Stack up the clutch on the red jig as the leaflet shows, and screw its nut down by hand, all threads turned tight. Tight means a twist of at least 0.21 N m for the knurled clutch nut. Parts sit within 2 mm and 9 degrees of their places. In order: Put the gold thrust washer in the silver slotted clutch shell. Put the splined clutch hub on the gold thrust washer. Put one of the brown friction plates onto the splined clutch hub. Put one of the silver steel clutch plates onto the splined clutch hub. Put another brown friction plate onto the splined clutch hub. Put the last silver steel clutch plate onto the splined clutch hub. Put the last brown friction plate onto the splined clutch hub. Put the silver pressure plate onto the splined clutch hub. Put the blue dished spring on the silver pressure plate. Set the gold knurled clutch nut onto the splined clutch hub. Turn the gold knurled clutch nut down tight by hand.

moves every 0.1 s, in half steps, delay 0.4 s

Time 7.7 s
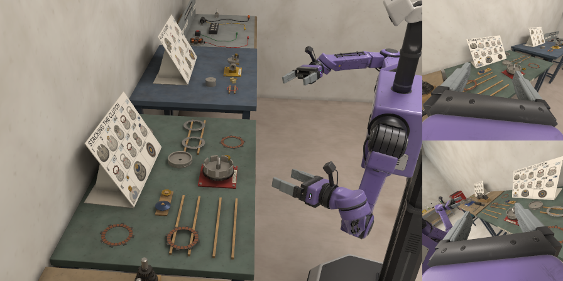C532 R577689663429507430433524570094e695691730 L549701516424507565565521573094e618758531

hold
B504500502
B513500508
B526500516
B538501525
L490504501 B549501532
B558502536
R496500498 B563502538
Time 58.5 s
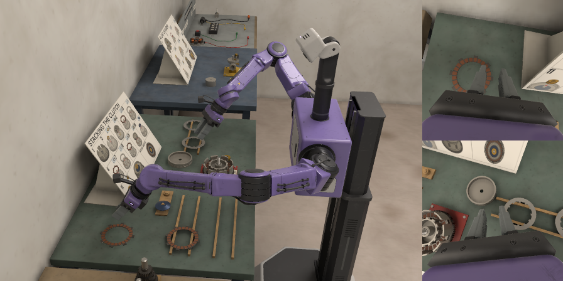C532 R480752660443580481466498594030e566685729 L416761541439579509515500599030e527704509

R480518565500516500500
R486510539501510501500
R493504519
hold
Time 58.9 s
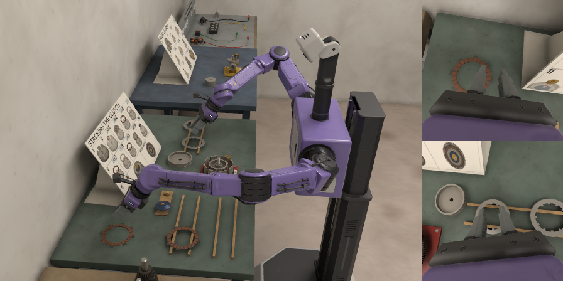C532 R473757680440579490483500599030e571691735 L416761541439579509515500599030e527704509

R500500503500502500500
hold
hold
hold
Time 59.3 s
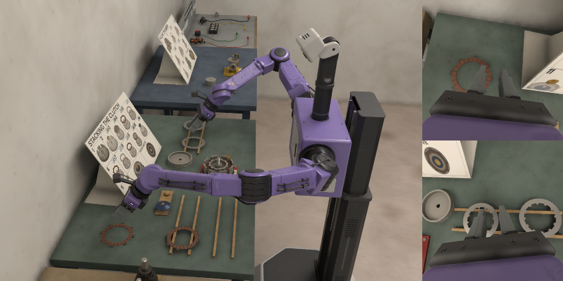C532 R471759686439579493489500599030e572694736 L415761541439579509515500599030e527704509

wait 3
R500512500
R497526500
R497540500
R497544500
R500538500
R500530500
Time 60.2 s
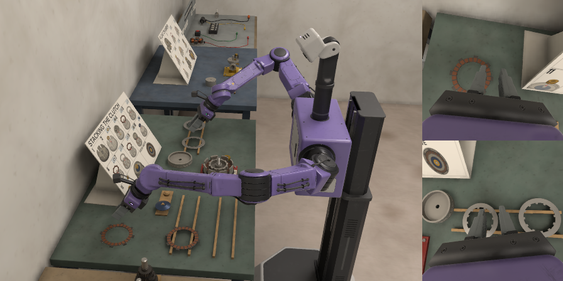C532 R471759687439579494489500599030e572694736 L416761541439579509515500599030e527704509

R500520500
R500514500
R500508500
R500506500
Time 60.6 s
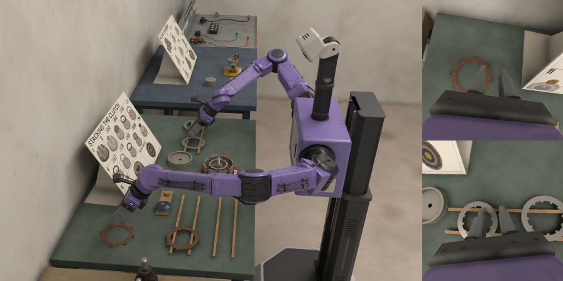C532 R471766687439579494489500599030e569695736 L415761541439579509515500599030e527704509

hold
hold
hold
R501498499500500500470
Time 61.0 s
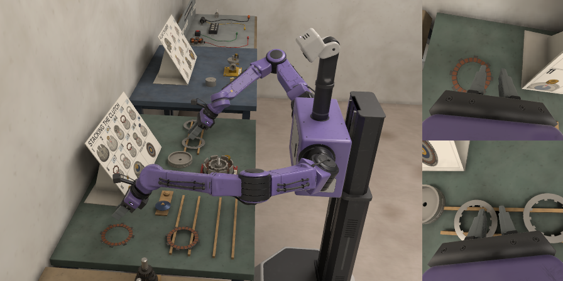C532 R471768687439579494489500599030e569696736 L415761541439579509515500599030e527704509

hold
hold
R500500500
hold
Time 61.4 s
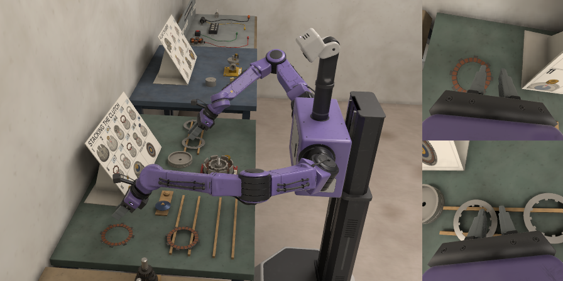C532 R471769687439579494489500599030e568696736 L415761541439579509515500599030e527704509

hold
R501474499
R505446490499502501500
R516418467499506501500
R531408441500508500500
R542416412501510499500
R550434394501510499500
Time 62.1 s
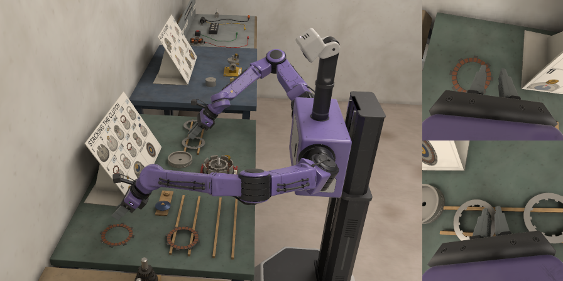C532 R471768686439579494489500599015e569696736 L415761541439579509515500599030e527704509

R557456380500510500500
R560472375500510500500
R562480373500510500500
R562482373499510499500
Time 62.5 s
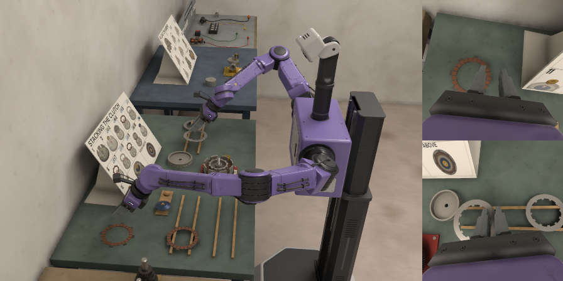C532 R476753677438579496494500600015e569687732 L416761542439579509515500599030e527704509

R560484372499510499500
R562486373499510499500
R559486379500508500500
R553488391500508500500e468458403
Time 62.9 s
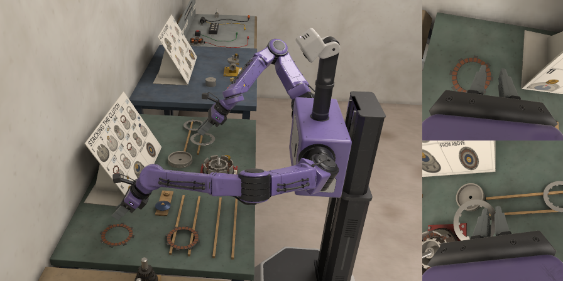C532 R484748659438579500499499600015e564679724 L415761542439579509515500599030e527704509

R542490415e478468421
R531492438499504499500
R518494463
R508496482
